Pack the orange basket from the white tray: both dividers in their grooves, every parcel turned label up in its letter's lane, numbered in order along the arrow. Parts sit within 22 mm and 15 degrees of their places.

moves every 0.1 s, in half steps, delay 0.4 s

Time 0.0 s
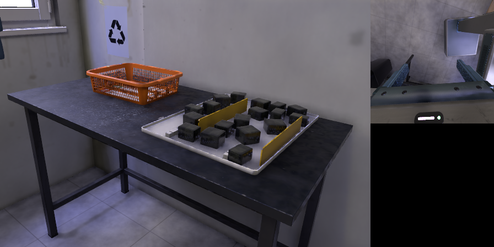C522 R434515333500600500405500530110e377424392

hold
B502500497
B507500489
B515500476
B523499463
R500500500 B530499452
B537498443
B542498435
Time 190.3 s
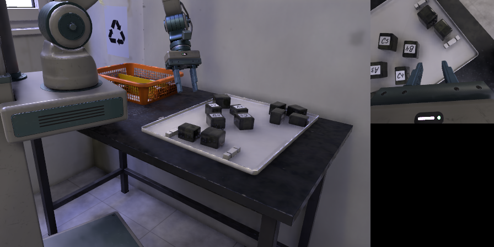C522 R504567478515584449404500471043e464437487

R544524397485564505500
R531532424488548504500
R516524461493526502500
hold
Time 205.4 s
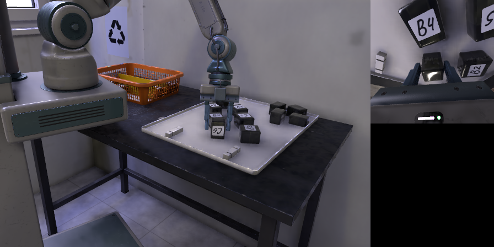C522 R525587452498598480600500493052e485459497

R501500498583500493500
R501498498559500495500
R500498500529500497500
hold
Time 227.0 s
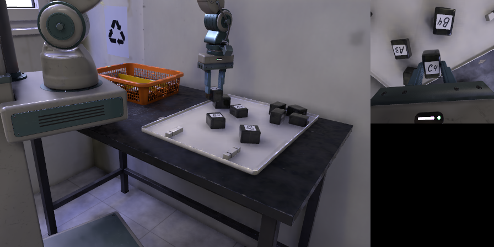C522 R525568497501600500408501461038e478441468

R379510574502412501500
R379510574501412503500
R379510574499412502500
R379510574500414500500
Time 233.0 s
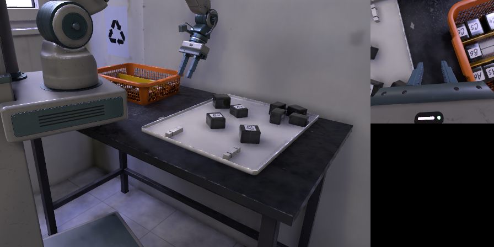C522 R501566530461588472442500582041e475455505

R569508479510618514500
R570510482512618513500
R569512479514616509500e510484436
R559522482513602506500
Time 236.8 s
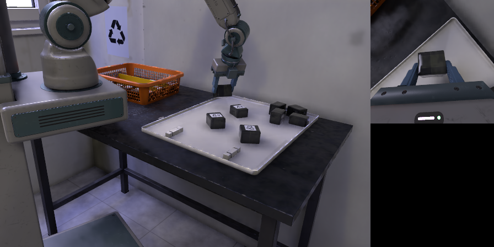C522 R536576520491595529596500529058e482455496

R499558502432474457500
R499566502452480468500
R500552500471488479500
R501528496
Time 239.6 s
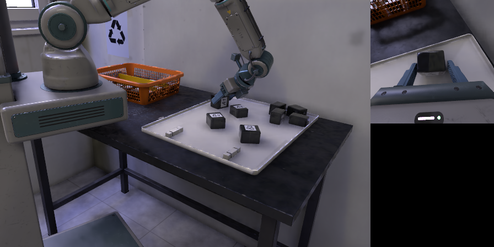C522 R535586520457571556579500561066e505477476

R499484502459500471500
R497478503436498452500
R496480501422498443500e384412625
R497490501417500439500e381442630
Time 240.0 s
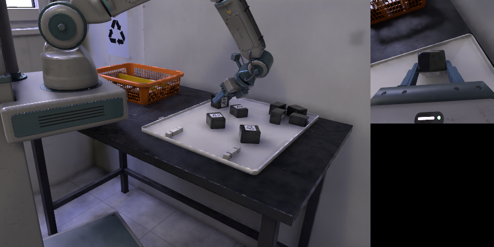C522 R535585520457571556579500561058e505477476

R501500503418500438500e382482639
R501510504420498438500e380528655
R499518504420498438500e374574666
R501520504425498442500e375608658
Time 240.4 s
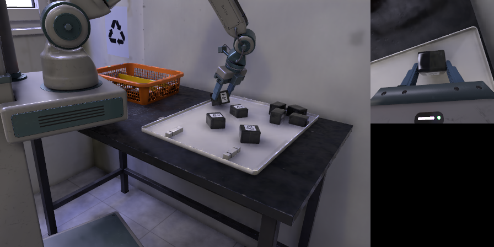C522 R534583521480595524579501561058e489462493

R502518501440500454500
R504516499460500469500
R503510497480500485500
hold
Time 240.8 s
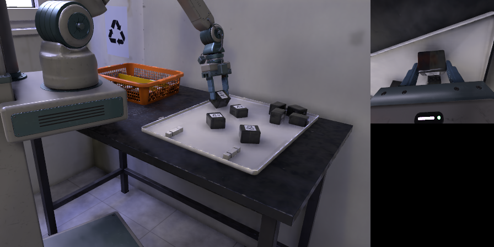C522 R534584521522593469580501561058e465464522

hold
R502508494516500514510
R502508494534500529500
R503504491555502542500e612398386
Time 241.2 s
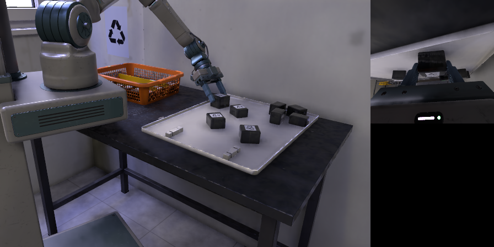C522 R534586522543571444579500561058e449482540

R503498492567502551500e627402356
R504494495568500549500e624424344
R505494498559500544500e608456353
R502494501539500528500
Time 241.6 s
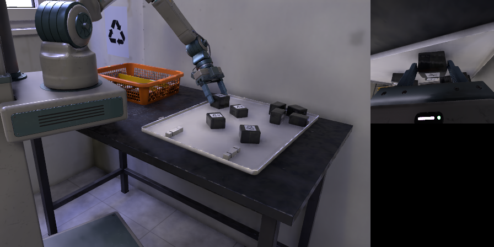C522 R535587521536580452579501561068e455476535

R502496501519500513500
hold
hold
R500460500500504500500
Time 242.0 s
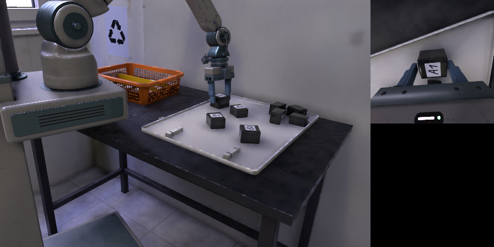C522 R535587520506599491580501561068e479461507

R500420500500514500500
R497408501500548500500
R498432499500582500500
R499470504500604500500
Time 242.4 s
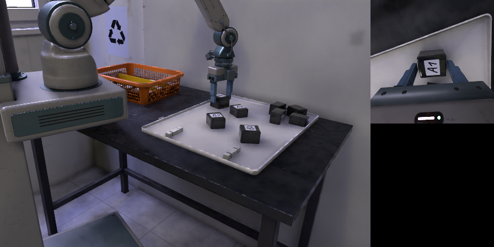C522 R535586520500600499579500561068e483460501

R499502504502612501500
R499522502502614501500
R499528502500614500500
R499528502500608500500
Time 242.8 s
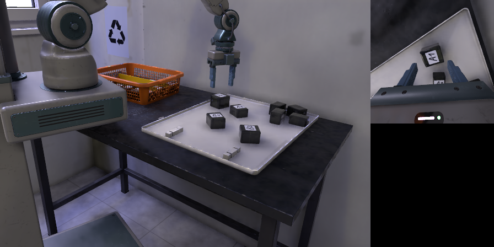C522 R535571520500600499594500534068e475452500

R499526502500596500500
R500516500500560500500
R500504500500524500500
hold
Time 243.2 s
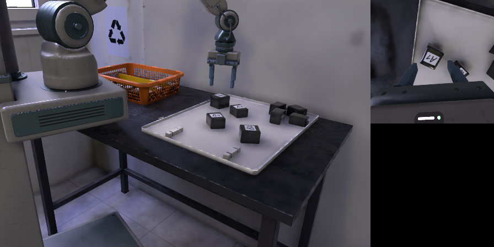C522 R535573521500600500590500456068e471455508

R500500500
hold
hold
hold
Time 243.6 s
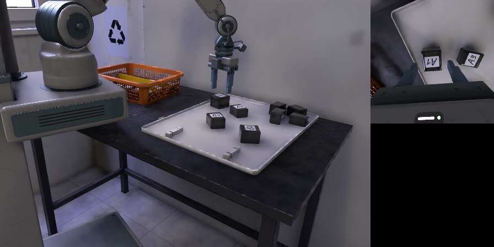C522 R535576521500600500561500421068e470459513

R498500499
hold
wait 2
R500520500498498499494
R500540500498496499500
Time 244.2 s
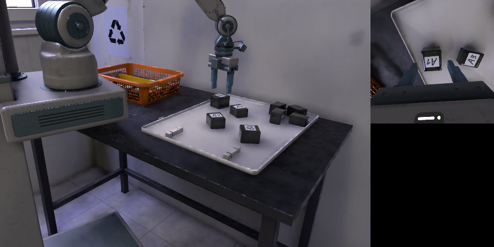C522 R534577521500600500561500421068e470459513

R501546503
R500534500
R501518498
hold
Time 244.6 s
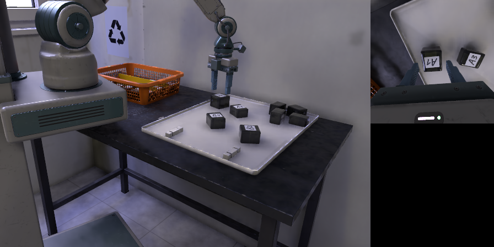C522 R534579521500600500562500421062e470459514

hold
hold
hold
hold
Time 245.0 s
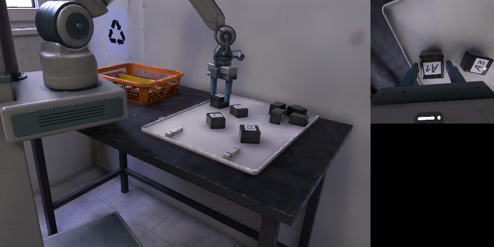C522 R534585521500600499563500422062e473464515

R500498500
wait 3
R500500500500500500486
hold
hold
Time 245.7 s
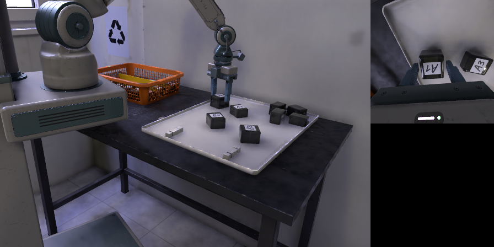C522 R534585521500600500562500422062e473464515

hold
R500476500500500500496
R500434500
R497392501500498500500
R494368504500492500500
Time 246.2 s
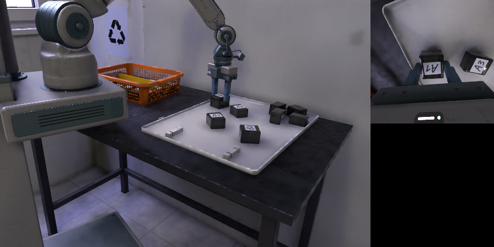C522 R534585521500600500562500422051e473464515

R474374521500474500500
R444398544500444500500
R416434566498418499500
R400470582497400501500
